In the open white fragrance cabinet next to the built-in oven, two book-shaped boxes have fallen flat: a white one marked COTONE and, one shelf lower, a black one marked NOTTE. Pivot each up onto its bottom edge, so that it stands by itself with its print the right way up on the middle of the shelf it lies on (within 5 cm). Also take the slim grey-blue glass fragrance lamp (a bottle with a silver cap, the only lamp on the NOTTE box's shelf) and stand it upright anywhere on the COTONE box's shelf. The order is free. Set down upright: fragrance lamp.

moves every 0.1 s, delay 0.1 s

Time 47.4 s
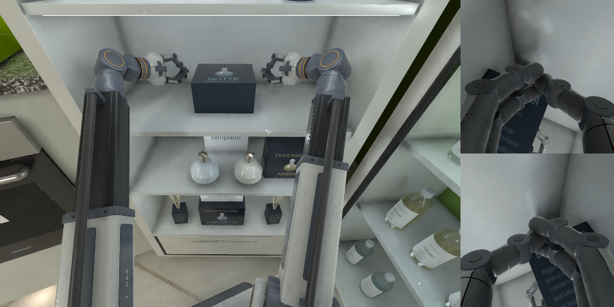C542 R535560424445531578499593462000t500499640i512500645m488500645e563553356 L464561425557531576500407538000t500506644i512498646m488498646e431551355

R490519501495500500500t500494503i500504502m500504502 L510518501496500500500
R492515499496500500500t500495502 L508515499496500500500
R494510499 L506510499
L503504499
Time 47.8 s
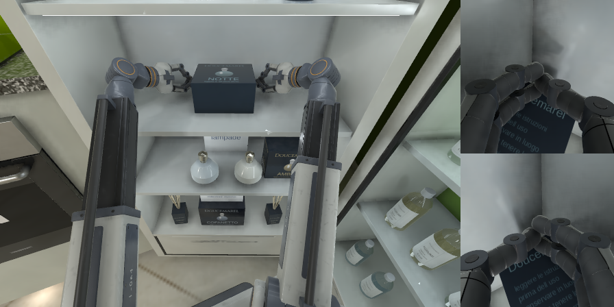C542 R532569425445536576499590457000t500494642i512504646m488504647e559558358 L467569426557536574500410543000t500506644i512498646m488498646e435556357

R499500499t500504499i500497498m500496498 L501500499
Rt500515492i500487493m500487493
Rt500524485i500480488m500480488
R496498499499500500500t500518490i500485492m500485492 L503498498
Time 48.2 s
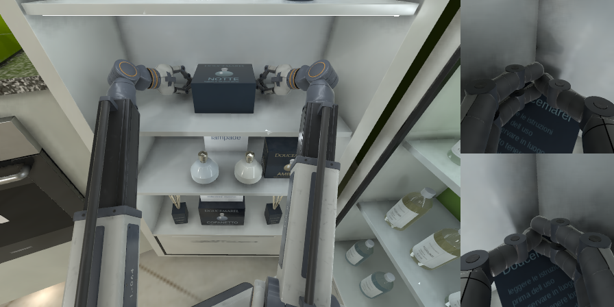C542 R531570425445536576499590457000t500497641i512501645m488501645e559559358 L468570426557536574500410543000t500506644i512498646m488498646e435557357

R490498498t500509496i500491496m500492496 L510498498499501500500
R487498498t500502499i500497499m500497499 L513498498
R490498499t500496502i500502501m500502501 L510498499
R491498499t500494503i500503502m500504502 L508498499
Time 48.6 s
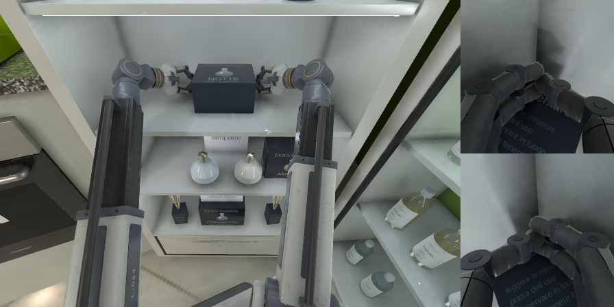C542 R528569425446537576499590456000t500498641i512501645m488501645e556559358 L471569426557537573501410544000t500506644i512498646m488498646e438557358

R492498499500499500500t500495502 L508498499
Ri500502501
Rt500496501
R494497499501499500500m500504502 L506496499502501500500
R494493499504499500500 L506492499504501500500
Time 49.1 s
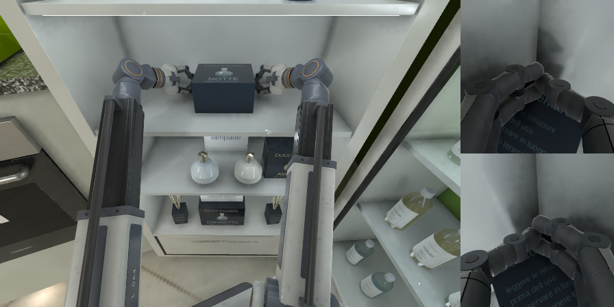C542 R528569425446537576499590456000t500495642i512504647m488501645e555558358 L471570426557537574501410544000t500506644i512498646m488499645e438557357

R494488500507499500500t500497501 L507487499507501500500
R494483501509499500500i500499499 L507483501509501499500
R494480503511499500500 L507480503511501499500
R494478505512499500500i500499499 L507477506512501499500
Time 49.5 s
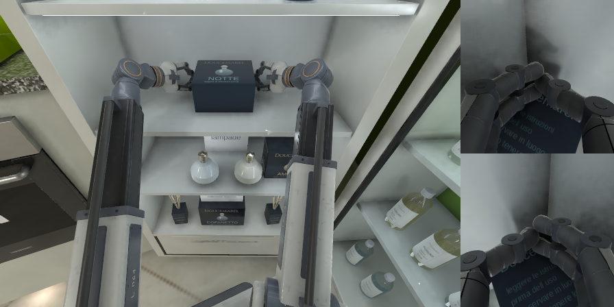C542 R528565426446531578500593463000t500493642i512504647m488501645e555558357 L471566426557531576501407537000t500506644i512498646m488498645e439557356

R494477507513499501500i500499500 L507476508513501499500
R494477509513499501500i500499500 L507477509513501499500
R494479509512499500500 L507479508512501500500
R494480509511499500500 L507480508511501500500
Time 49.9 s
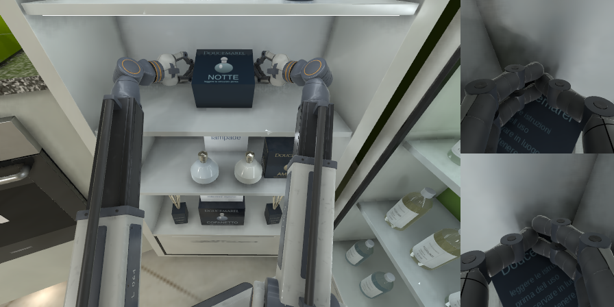C542 R528557429446517582500598480000t500492642i512503646m488501644e555558357 L472557430557517580501402520000t500506644i512498646m488498645e438556358

R494481507511499500500t500500501m500503502 L507481507511501499500
R493482505510499500500t500505499i500495498m500499501 L507482505510501499500
R493484502509499500500t500515492i500487493m500491496 L507483502509500499500
R493485500508499501500t500510495i500491496m500495498 L507484500508501500500
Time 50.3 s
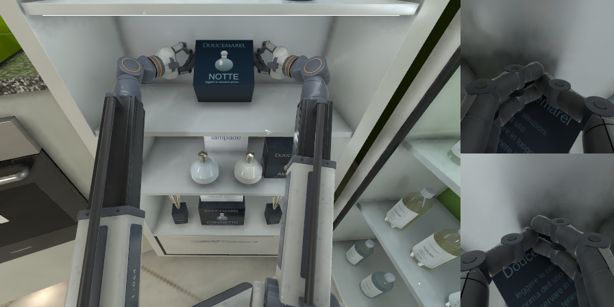C542 R528549432446505584501600494000t500493643i512502646m488501645e556558360 L472550433557505582501400506000t500506644i512498646m488499645e438556360

R494486498508499501500t500502499i500497499m500500501 L507486498508501500500
R494487496507499500500t500497502i500501501m500504503 L507487496507501500500
R494489491506500500500t500497501i500501500m500504503 L507490491506501499500
R493493484505500500500 L507493484505501499500
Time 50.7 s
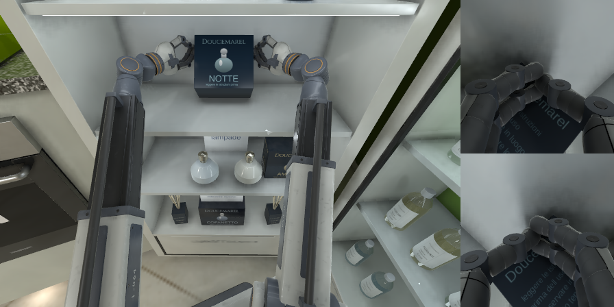C542 R527544432446496584501600505000t500494643i512501646m488501644e556558360 L472544433557496582501400495000t500507644i512498646m488499645e438556360

R493496478504499500500 L507496477504501500500
R493498475 L507498474503501500500
R494500474502499500500 L507500474m500497502
R494500474 L506501474t500499500m500496502
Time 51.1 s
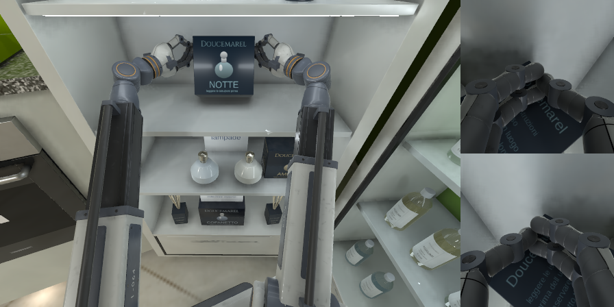C542 R527546428446492584501599510000t500491643i512502646m488498643e555563356 L472545428557491582500401489000t500508645i512498646m488502644e439561355

R493501475m500508504 L506501475t500499499m500495502
R494501478 L506501478
R494502481498498499500 L506502481499501501500
R494502484 L506503484m500494503
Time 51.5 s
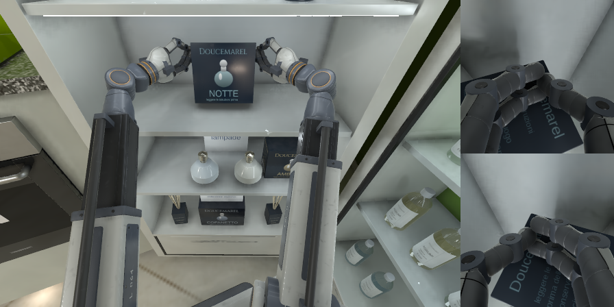C542 R527546418446490584500599512000t500491643i512502645m488497643e554565346 L472546419557490582500401489000t500509644i512498646m488503643e439562346

R494502487498499500500 L506503487498501501500
R494502490 L506503490t500499500
R494502493499499499500t500500499m500509504 L506502493
L505501496
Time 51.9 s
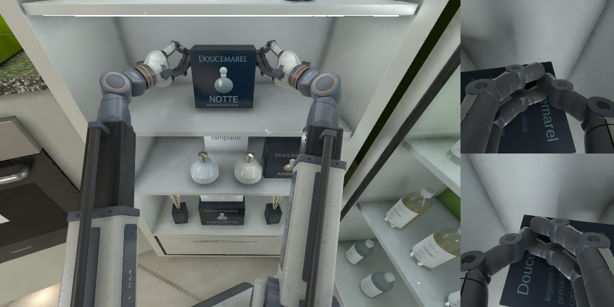C542 R527547412446492584500600509000t500491643i512502645m488497643e554565341 L472547413557492582500400491000t500509644i512498646m488503642e439562341

Lm500493504
R494500500
hold
Lt500500499
hold
R501500499m500510505 L500500499
R511500495 L490500496m500492503
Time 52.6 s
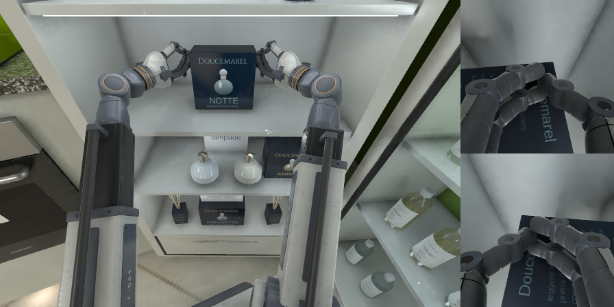C542 R527547411446493584500600509000t500490642i512502645m488497642e554565340 L472547412557492582500400491000t500509644i512498646m488503642e439563340

R521500487500498500500 L480500488
R524498474500495500500t500510496i500492496m500494497 L474498475500500500500t500496499i500503499m500501500
R521498462500491500500t500508497i500495497m500495497 L477498463t500498499i500500499m500501500
R515498454500488500500t500493501i500509501m500508500 L484499455t500509501i500488501m500489501
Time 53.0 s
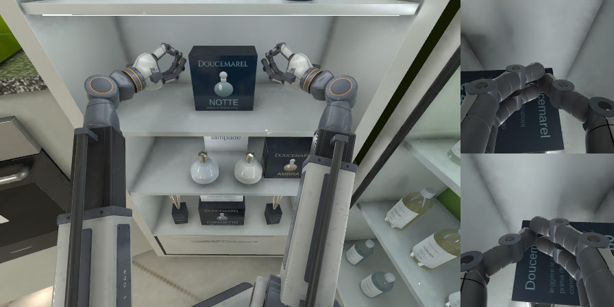C542 R534544403443493582500600509000t500492642i512501645m488505646e561562334 L465544404558493581500400491000t500509644i512499646m488496645e433560332

R511499451500487500500t500477503i500524502m500525502 L489499451t500522502i500481501m500476502
R509499451500486500500t500473503i500521501m500527502 L491499450t500523502i500477501m500475501
R508499455500487499500t500481502i500521501m500520501 L491499454i500480500m500482500
R507499459500488499500t500492501 L492499459
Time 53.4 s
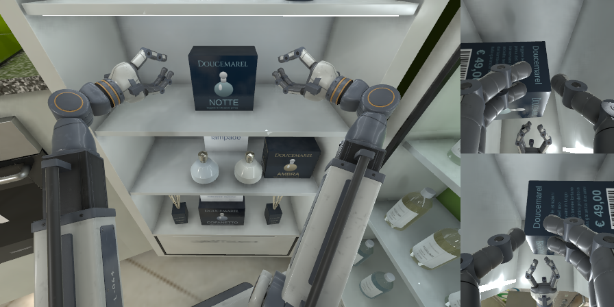C542 R539544383430493571498600508028t500475644i512518646m488522647e571563323 L459544385557493582500400491029t500526645i512483646m488478647e430561314

R506499465500489500500m500503500 L493499464t500502500m500497500
R506499470500490500500 L495500469
R505499475500492500500t500501500 L496499475t500499500
R505499478500494500500 L496499479
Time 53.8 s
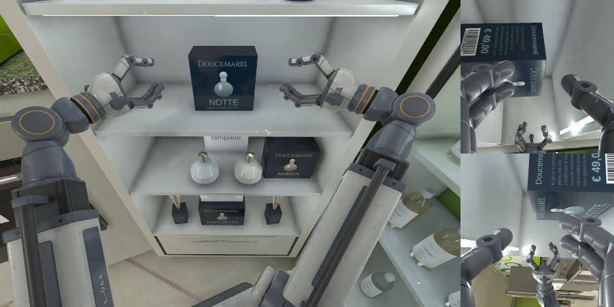C542 R541544368420493559497600508046t500467645i512529647m488531647e577563317 L456544369557493582500400491045t500532646i512470646m488470647e428563300

R503500485500495500500 L497499485
R501500493m500499500 L499499492t500499500
R500499498t500501501
hold
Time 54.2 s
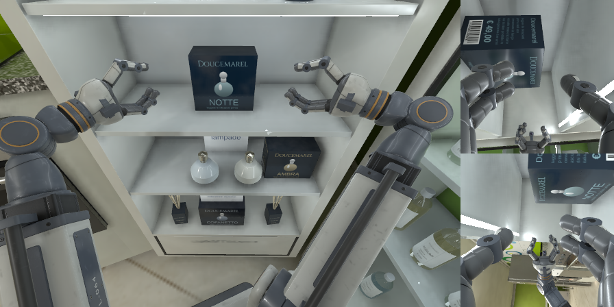C542 R543547365416493554497600508046t500468645i512530647m488531647e580566317 L455547366557493582500400491045t500532646i512470646m488470647e428566297

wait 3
R500500500 L499500500
hold
hold
R499499500
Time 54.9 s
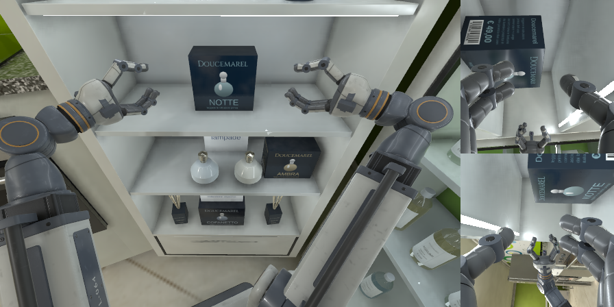C542 R543544362416493554497600508044t500469646i512530647m488530647e580563315 L455544363558493581500400491044t500531646i512470646m488470647e427563295

hold
hold
hold
hold
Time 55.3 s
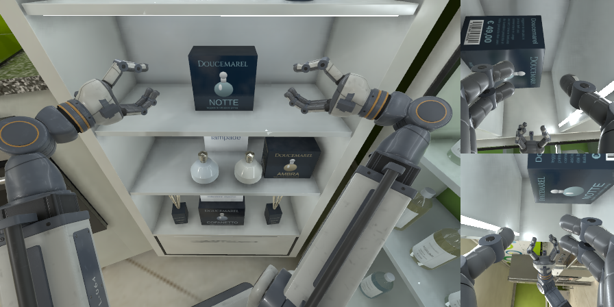C542 R542544362416493554497600508044t500469646i512530647m488530647e580563315 L455544363558493581500400491044t500531646i512470646m488470647e427563295

hold
hold
hold
hold
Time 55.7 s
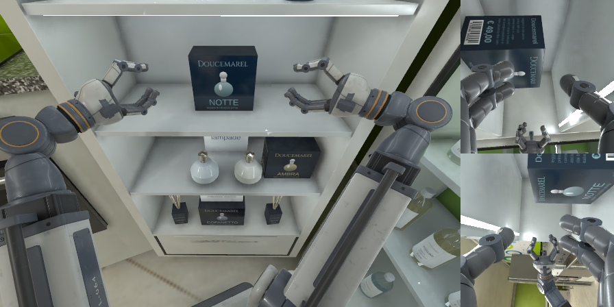C542 R542544362416493554497600508044t500469646i512530647m488530647e580563315 L455544363558493581500400491044t500531646i512470646m488470647e427563295

hold
hold
hold
hold
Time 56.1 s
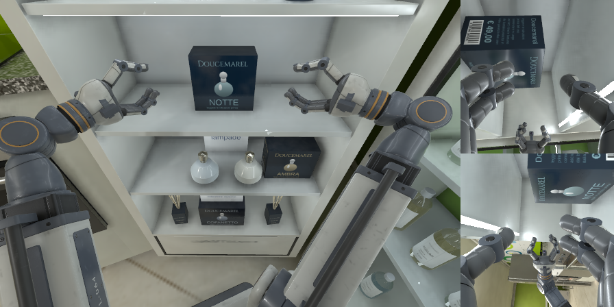C542 R542544362416493554497600508044t500469646i512530647m488530647e580563315 L455544363558493581500400491044t500531646i512470646m488470647e427563295

done
